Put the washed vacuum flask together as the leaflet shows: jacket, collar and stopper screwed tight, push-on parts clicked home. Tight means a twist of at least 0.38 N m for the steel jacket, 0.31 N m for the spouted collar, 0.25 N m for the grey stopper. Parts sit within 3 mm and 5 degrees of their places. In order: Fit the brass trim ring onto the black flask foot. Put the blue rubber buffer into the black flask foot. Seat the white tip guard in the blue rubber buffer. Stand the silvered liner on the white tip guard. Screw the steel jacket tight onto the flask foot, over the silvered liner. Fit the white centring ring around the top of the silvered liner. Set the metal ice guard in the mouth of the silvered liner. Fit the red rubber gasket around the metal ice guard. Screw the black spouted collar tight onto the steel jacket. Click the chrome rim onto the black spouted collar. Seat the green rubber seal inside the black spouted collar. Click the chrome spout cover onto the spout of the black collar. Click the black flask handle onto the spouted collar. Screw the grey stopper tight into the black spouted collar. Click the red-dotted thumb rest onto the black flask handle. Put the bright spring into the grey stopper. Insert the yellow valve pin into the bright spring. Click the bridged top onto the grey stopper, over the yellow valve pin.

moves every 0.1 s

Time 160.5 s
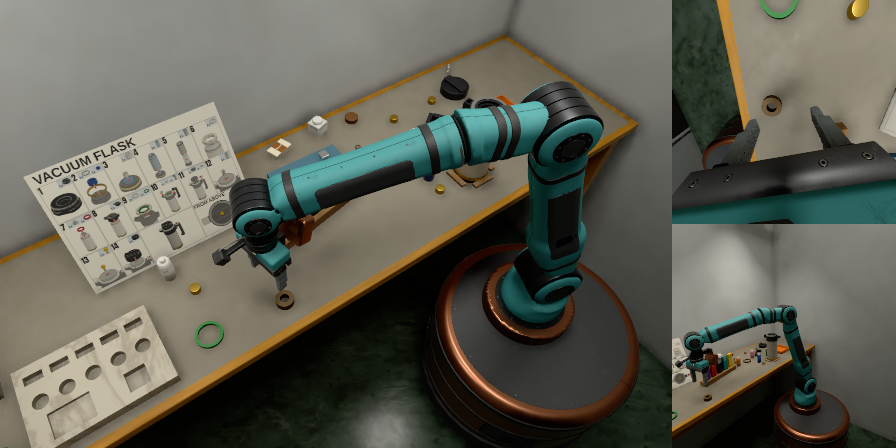C553 R465730385500600500429500571072

R450515460500509501500
R450515460500510500500
R450515462499510500500
R453516463499509500500
R460515468499508501500
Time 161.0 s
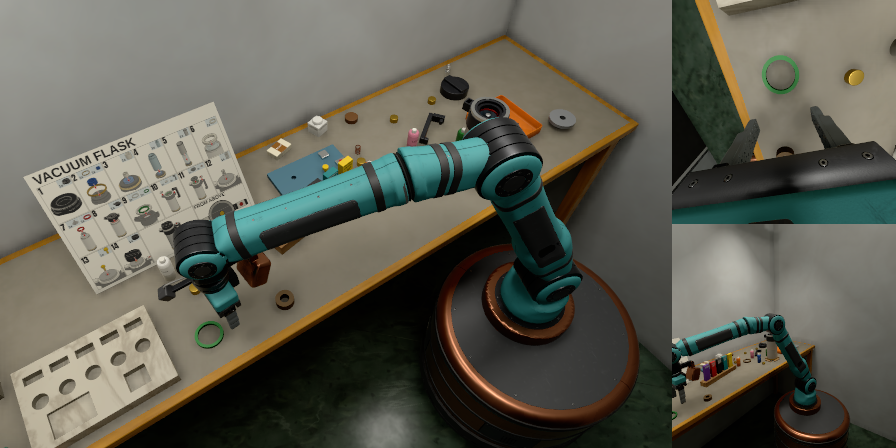C553 R443737368501600500440500580072

R468514474500506501500
R480511483500504501500
R490509491
hold
R500501499
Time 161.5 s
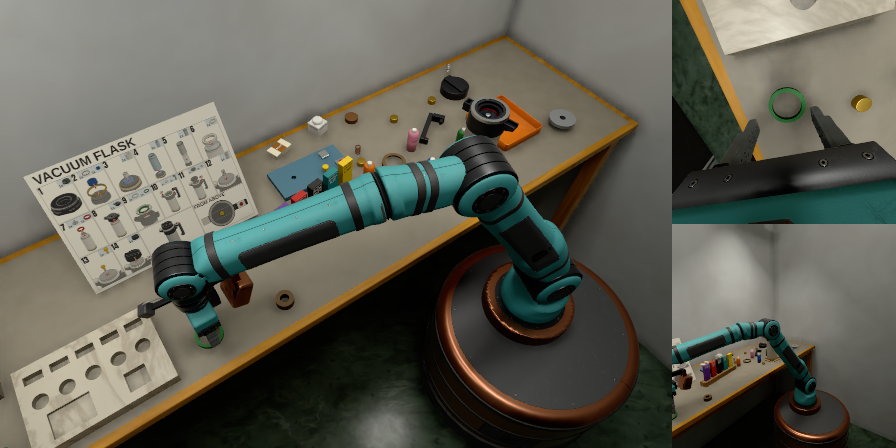C553 R435742362500600500444500583072

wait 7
R502498500
hold
hold
hold
R501504501
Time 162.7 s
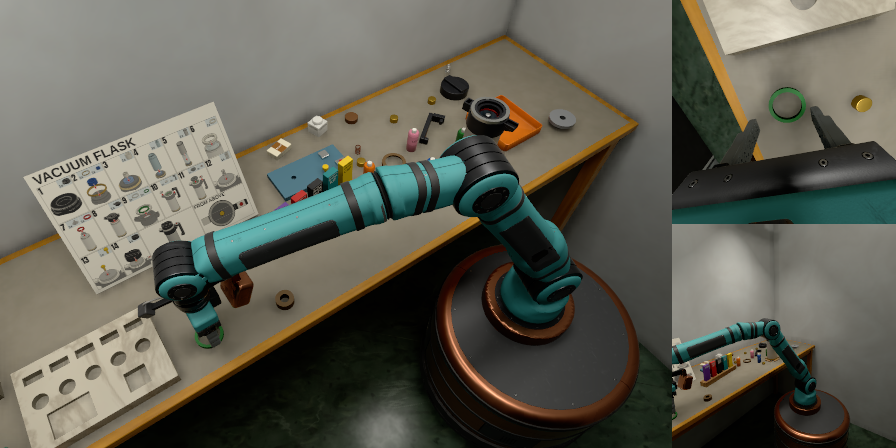C553 R435742362500600500444500583072

R500510502
R499518503
R499523503
R499521502
R500516501
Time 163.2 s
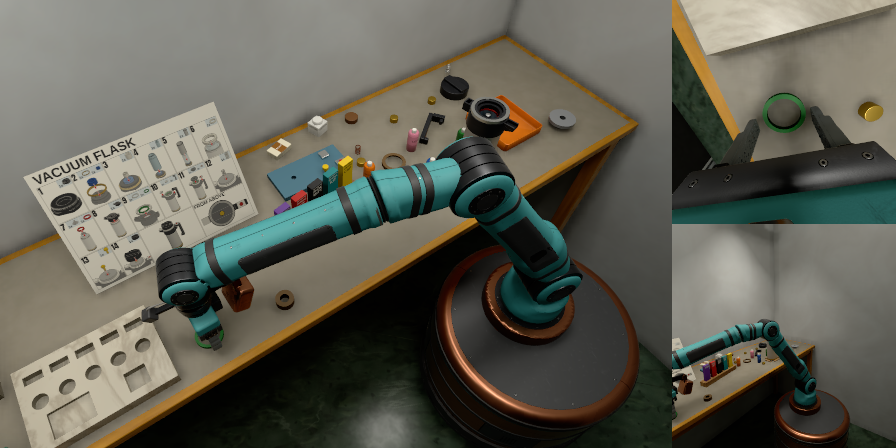C553 R435750364500600500444500583072

R501508500
hold
R501499499
R501498499500500500464
hold
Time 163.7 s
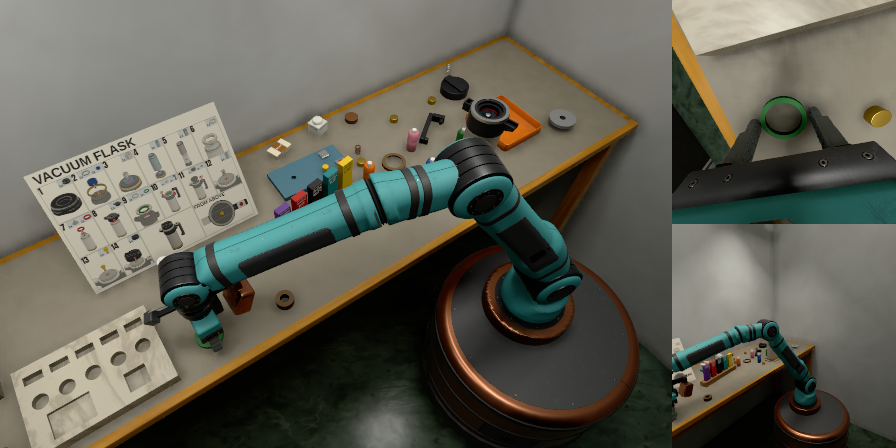C553 R435752364500600500444500583060

hold
R501500500
hold
hold
R502496500
R503491502
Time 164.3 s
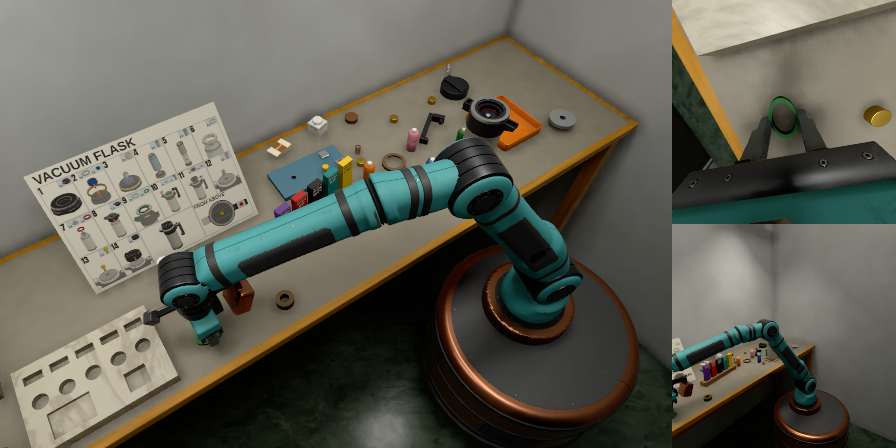C553 R435752363500600500444500583038

R510483507
R518477513
R531472521
R540470528
R546468533
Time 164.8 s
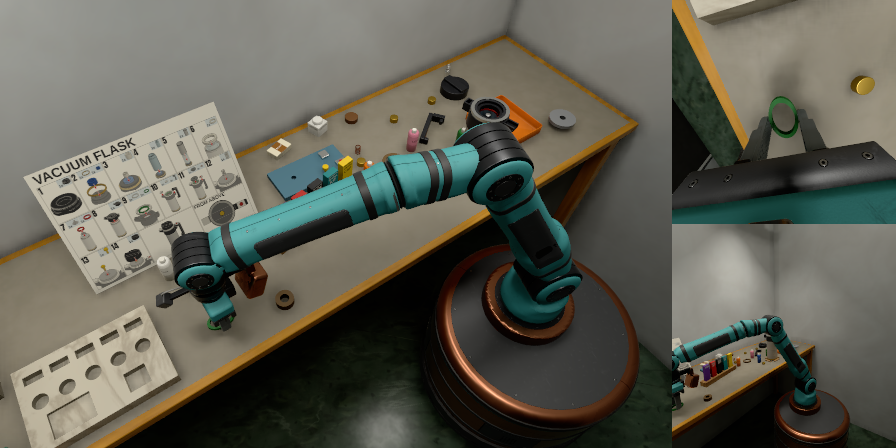C553 R444743370500600500444500583038

R548468535
R548469536
R548469535
R548468536
R549468535
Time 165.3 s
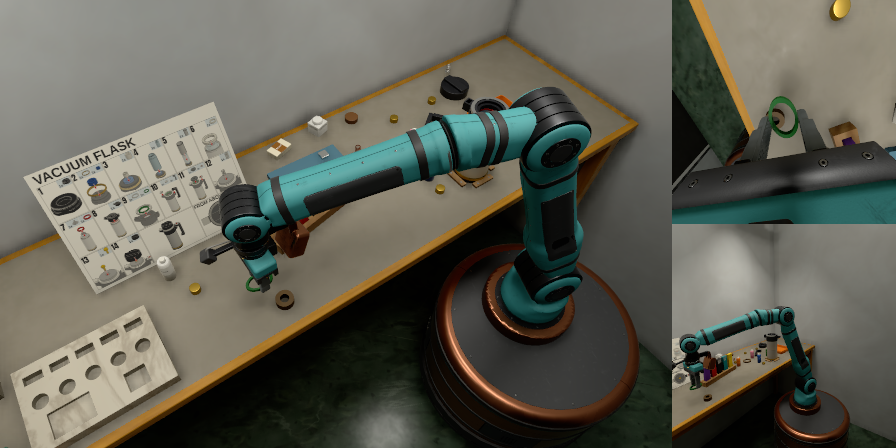C553 R465730386500600500444500583038

R549468535
R549468535
R548468535
R548468535
R548468536
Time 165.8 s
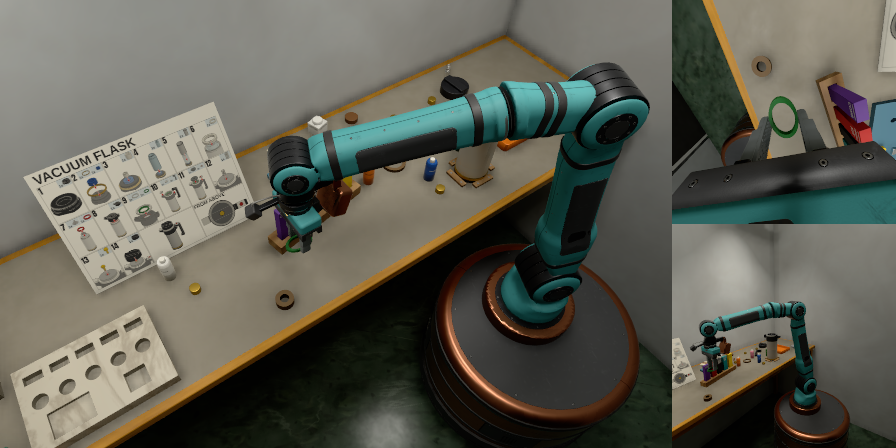C553 R486716402500600500444500583038

R549469536
R550470536
R550472536
R551474537
R551477538
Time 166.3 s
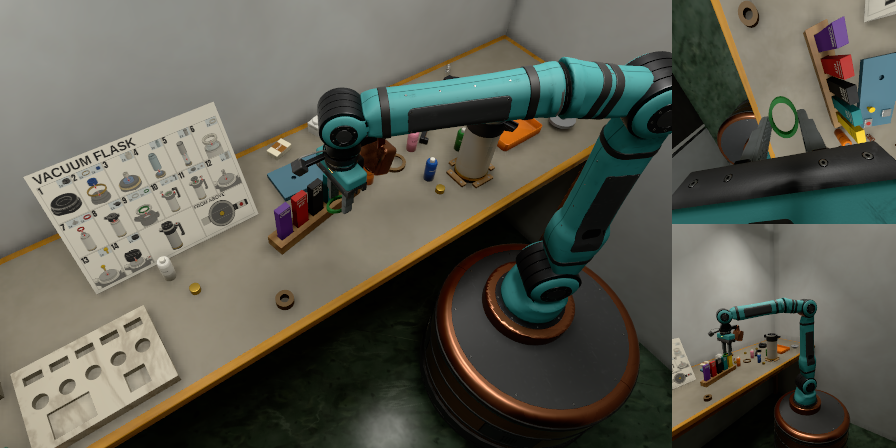C553 R507704418500600500444500583038

R552480538
R552483538
R553485539
R553487539
R554489540
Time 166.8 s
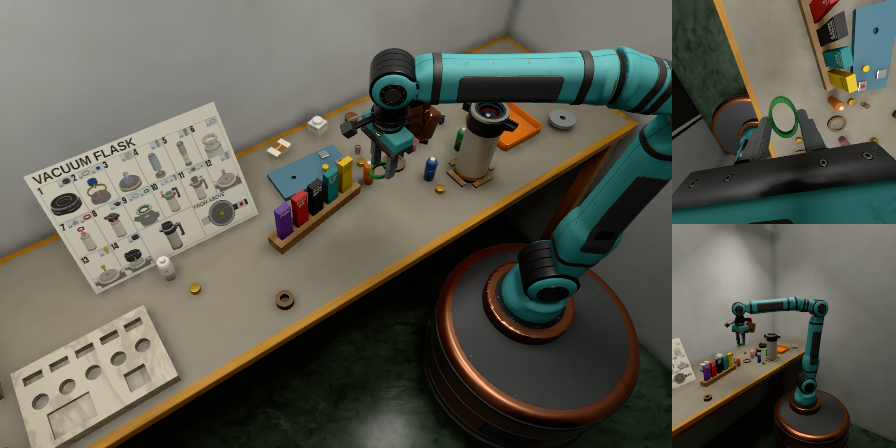C553 R530696436500600500444500583038

R554492540
R554493540
R554494540
R554494540
R554494540
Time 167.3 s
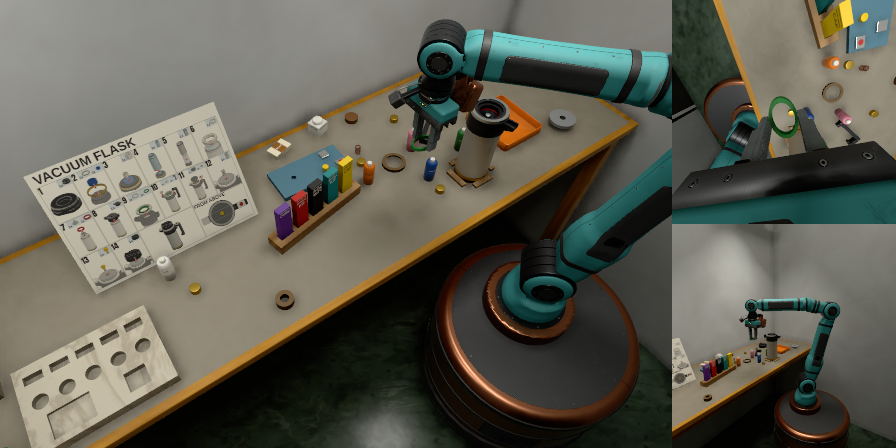C553 R554694453500600499444500583038

R554495540
R554495540
R554495540
R554494540
R553494539
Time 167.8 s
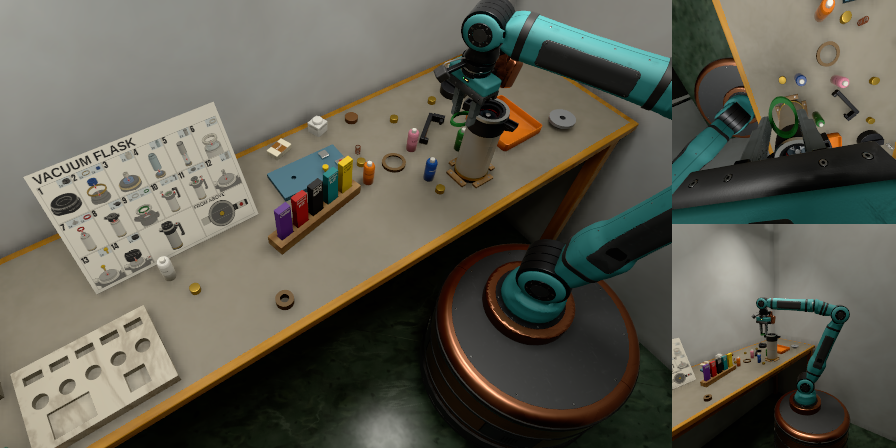C553 R578692471499600499444500583038

R551495538
R543499533
R533504526
R520507516
R510508508
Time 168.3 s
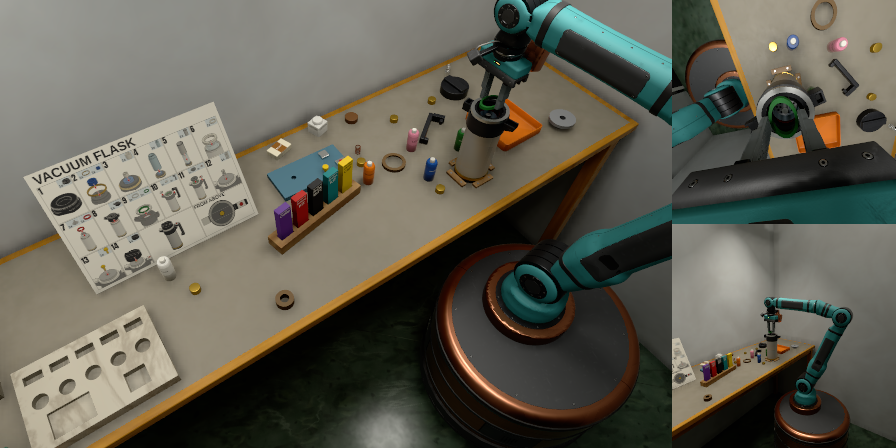C553 R596692484500600499444500583038

R503505503
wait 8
R500500499
hold
hold
R500500499
hold
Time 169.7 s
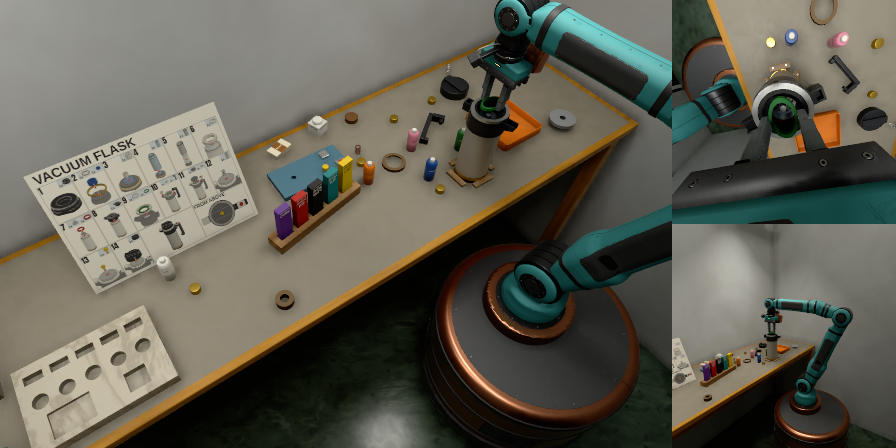C553 R596694485500600500444500583038

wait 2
R501501499
R501502499
R501504499
R500505500
R500506500
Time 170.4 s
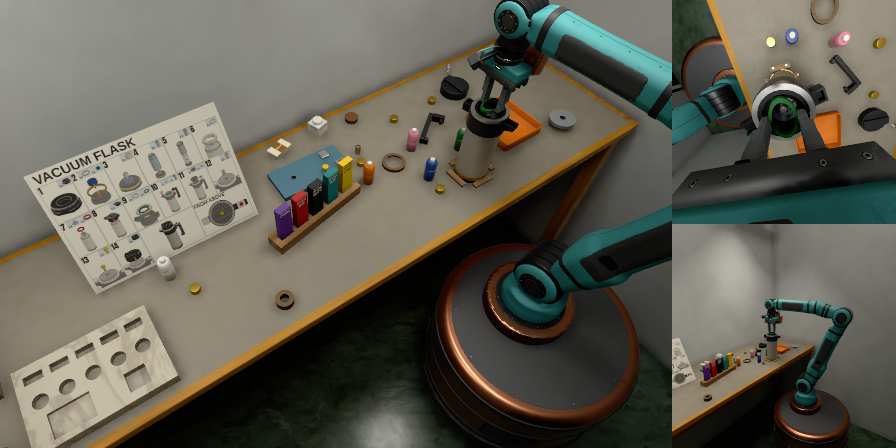C553 R596696485500600500444500583038

R500506500
hold
R501501499500500500532
hold
hold
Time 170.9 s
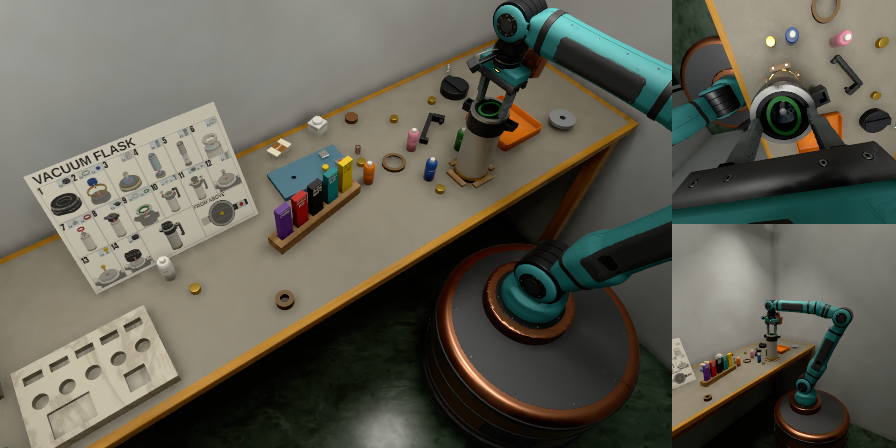C553 R596697485500600500444500583070

hold
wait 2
R500495499
R498491500
R492485500
R483482501
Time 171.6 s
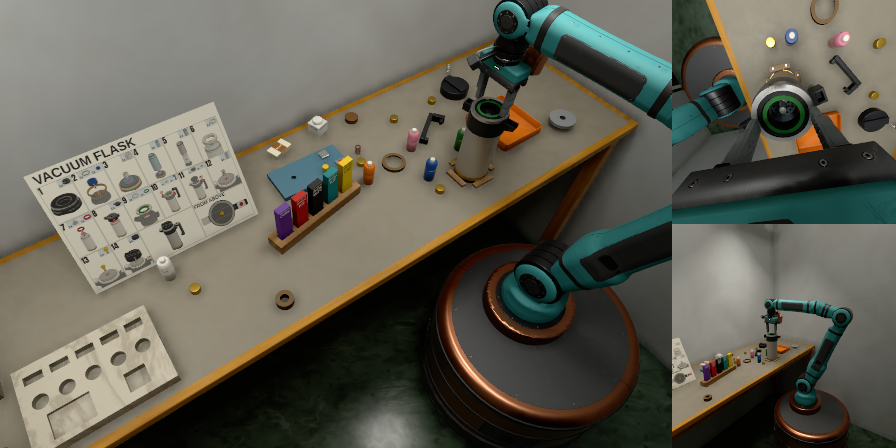C553 R596695485500600500444500583070

R469485502500501500500
R456492504
R446504506
R440511506500501500465
R438517506
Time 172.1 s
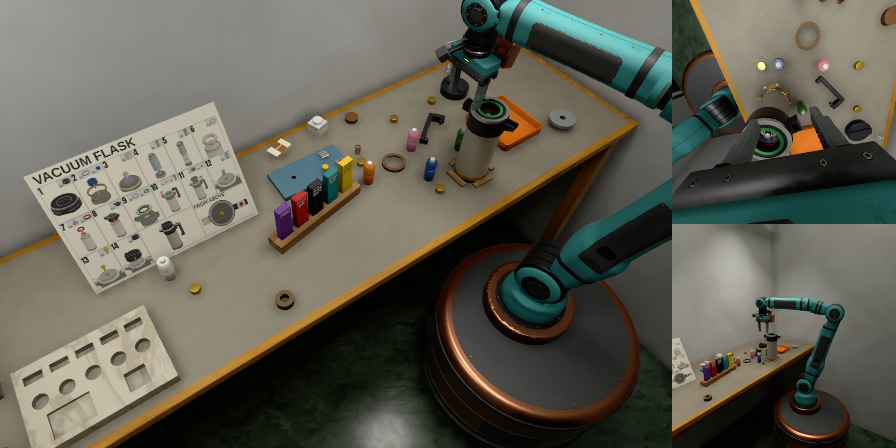C553 R577693487501600500445500584061

R438519505500501501500
R439521505
R440523505
R440525506500501501500
R441527506
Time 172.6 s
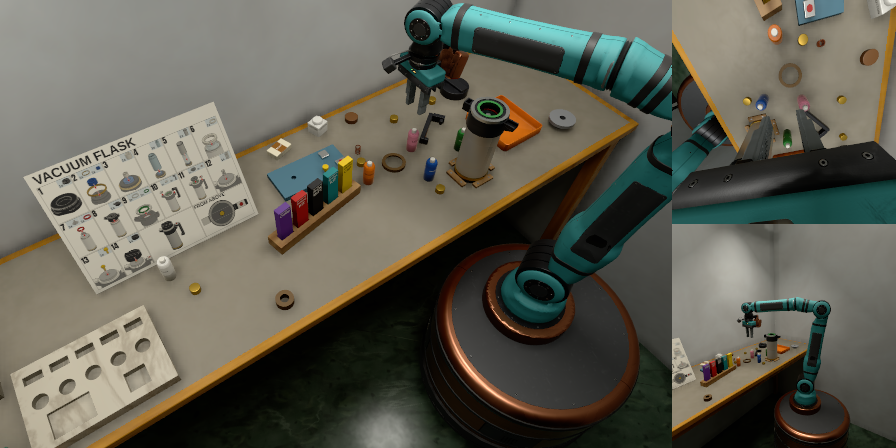C553 R549703490501600500446500584035

R443529506
R443530505500501501500
R444532505
R445534505500501501500
R446535506500501501500
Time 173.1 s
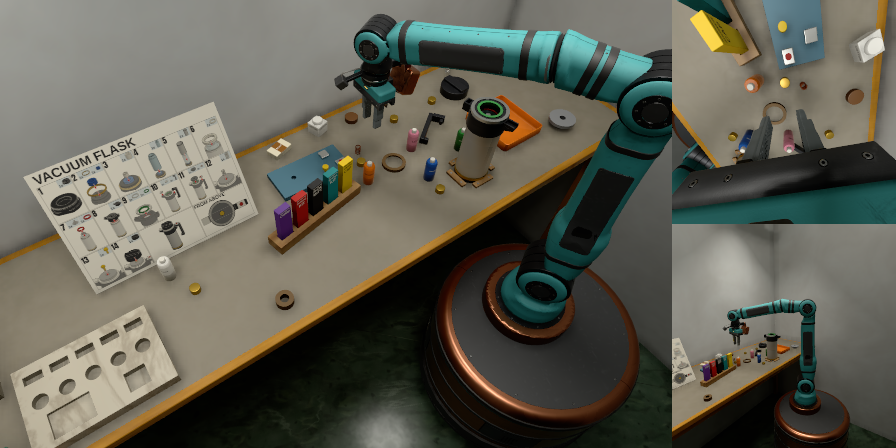C553 R526715492501600500447500585035

R447535506
R448535506500501501500
R450534505
R458531504500501501500
R467527503
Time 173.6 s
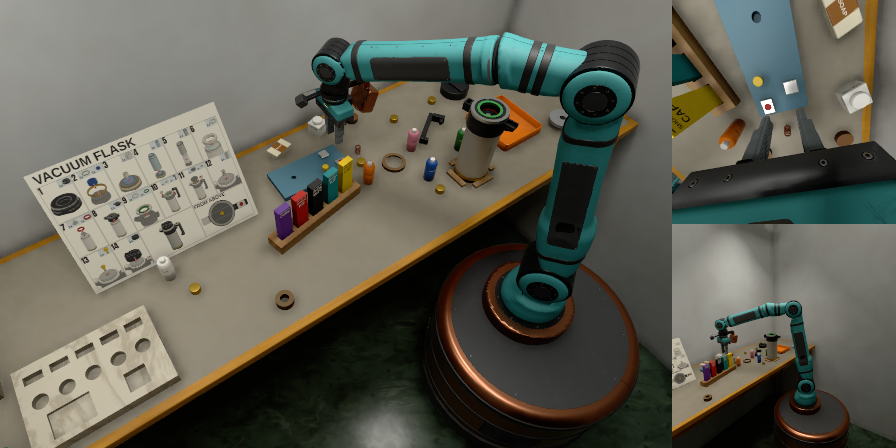C553 R500732495501600500448500586035

R480519502
R490512501
R497505501
R500501500
hold
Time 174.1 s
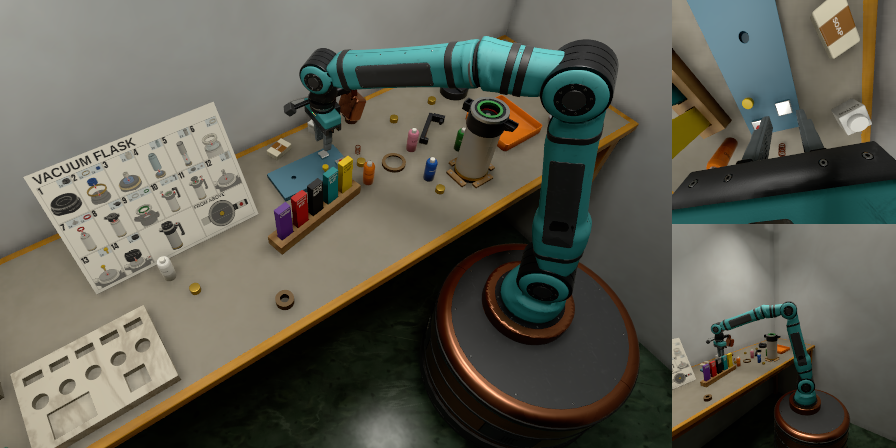C553 R495738496500600500449500586035

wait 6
R502498500
hold
hold
hold
R502504500
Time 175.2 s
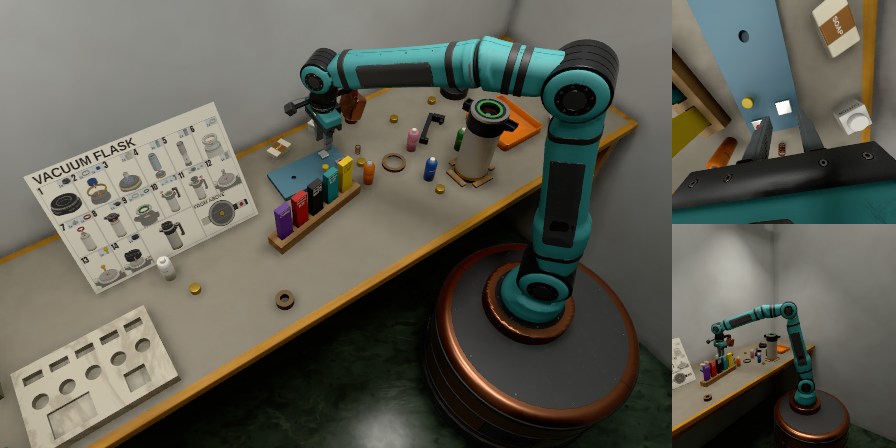C553 R495738496500600500449500586035

R502510499500499500500
R502519499500497500500
R501523499
R501522500500498500500
R501517500
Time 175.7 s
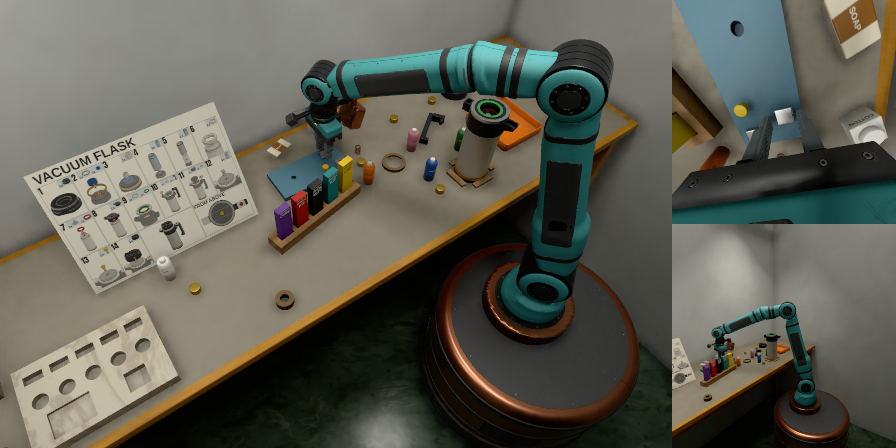C553 R495747496500600500446500584035

R501509500
hold
hold
R501499500500500501465
hold
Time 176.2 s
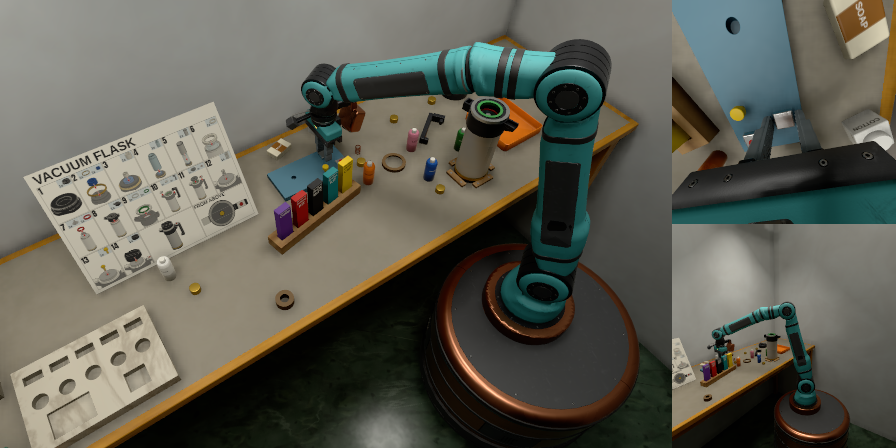C553 R495749496500600500446500584025

hold
hold
R501498499
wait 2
R501495500
R501490500
R503479499500499500500
R507468498500498500500
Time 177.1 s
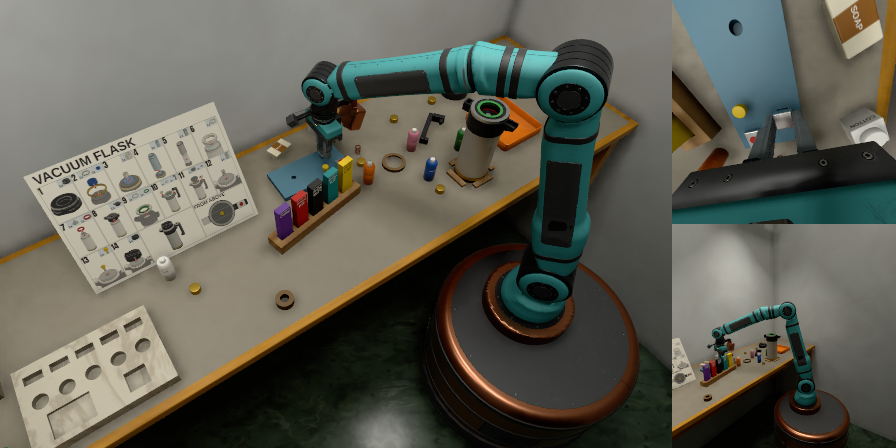C553 R495746496500600500446500584024

R515457497500495500500
R524452495500490500500
R534451493500484500500
R542454492500480500500
R548457491500478500500
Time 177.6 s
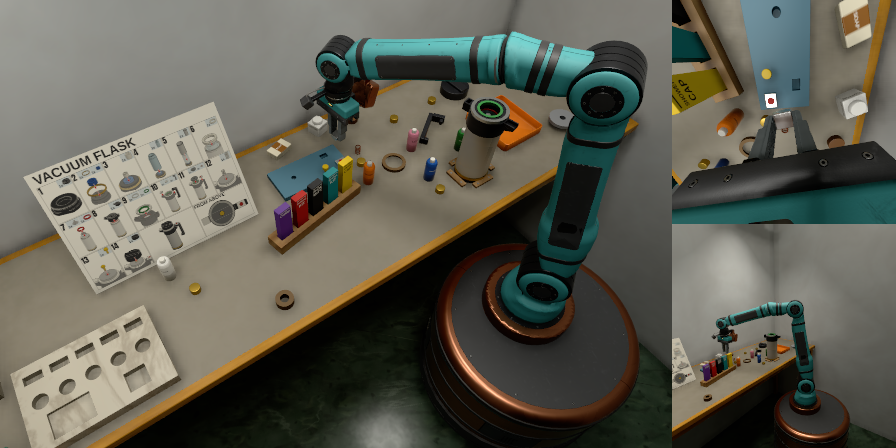C553 R506727494499600500432500573024

R551458491500477499500
R551459490500477499500
R551460490500476499500
R552461490500476500500
R553462490500476500500
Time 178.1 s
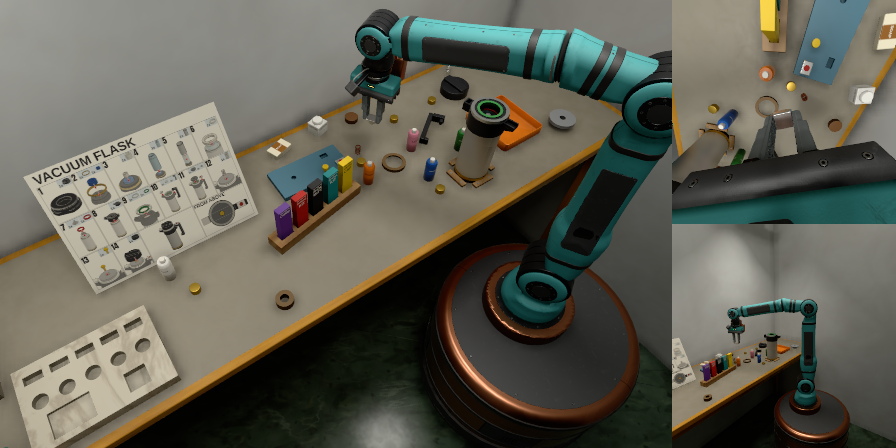C553 R526711490500600500412500548024

R555465490500476500500
R556468489500476499500
R558472489500475499500
R559475488500474499500
R561480488500472500500
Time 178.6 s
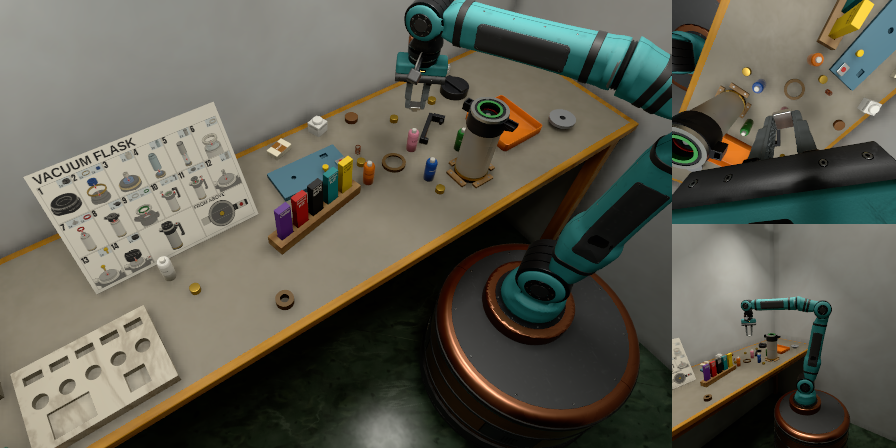C553 R550697485500600500401500511024

R562484488500471500500
R563488488500470500500
R563492488501470500500
R564495487501470499500
R564498487501470499500
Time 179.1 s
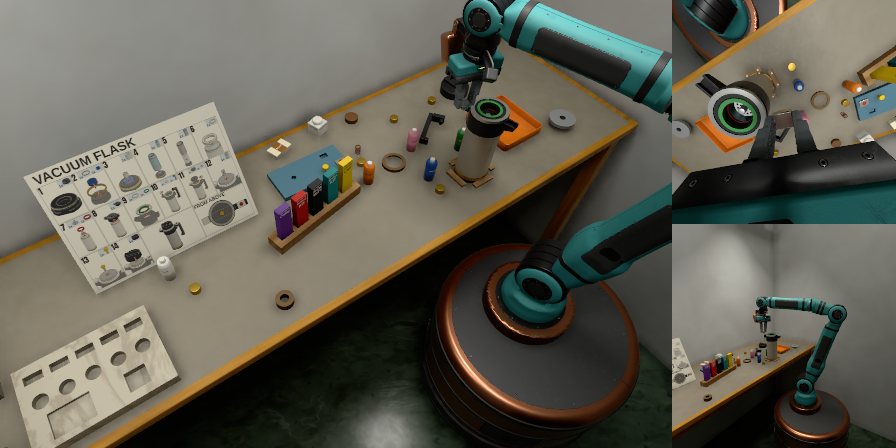C553 R581691480499600500407499462024

R563499487500471499500
R560501488500472499500
R550503490500477499500
R538507492500482499500
R522509496500489499500
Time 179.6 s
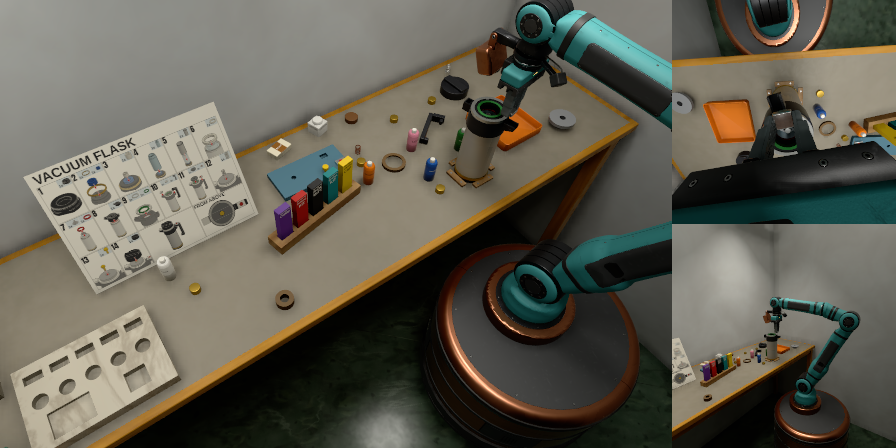C553 R605692475500600500429500429024

R511509498
R503506500
hold
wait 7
R499500500
hold
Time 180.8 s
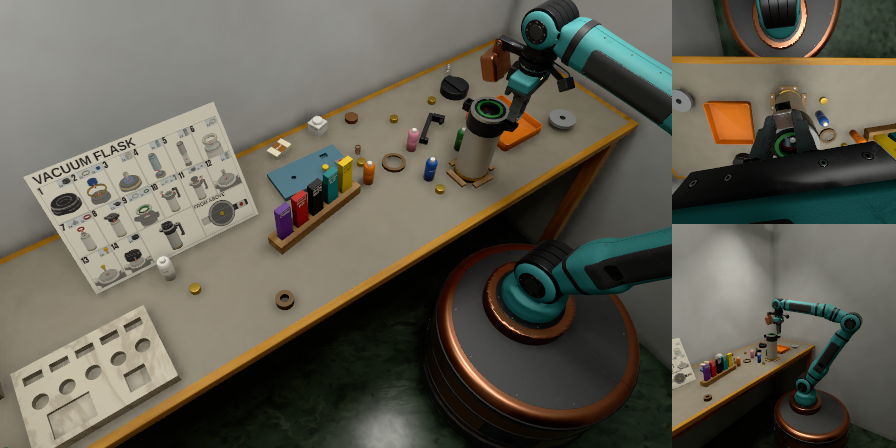C553 R608695474500600500432500426024

hold
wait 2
R500502499
R499503499
R499505500
R500505500
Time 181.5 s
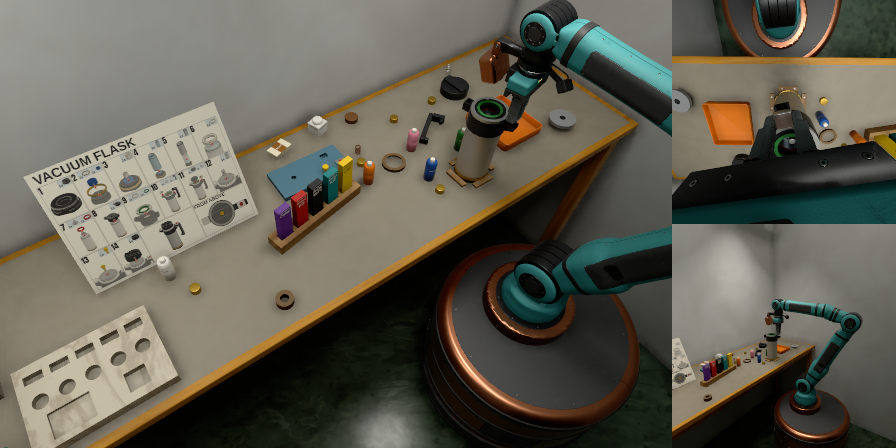C553 R607696474500600500432500426024

R500506500
R500506500
R500506500
R500506500
R500505499
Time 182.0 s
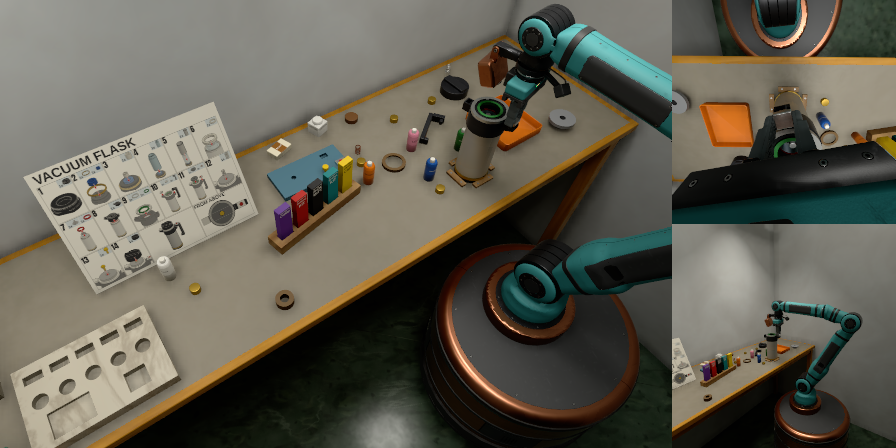C553 R608699475500600500432500426024

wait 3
R500501500
R500503500
R500504500
R500506499
R500507500
R500508500
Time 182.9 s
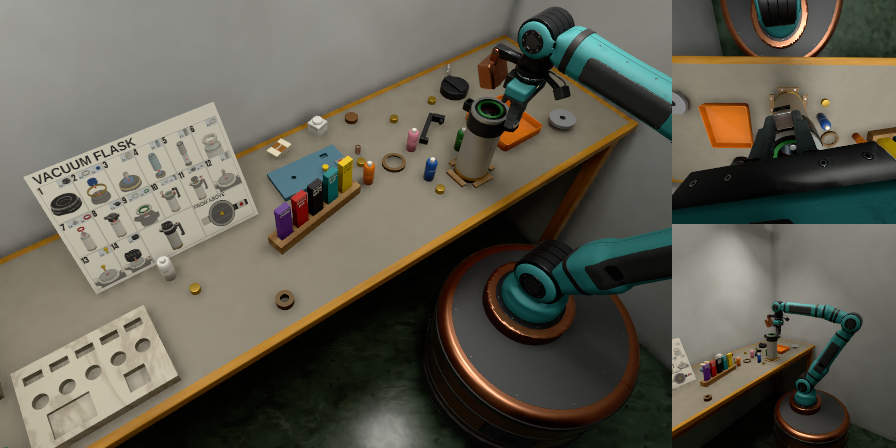C553 R608700474500600500432500426024

R500508500
R499508500500500500500
hold
hold
R499503500
R499499500
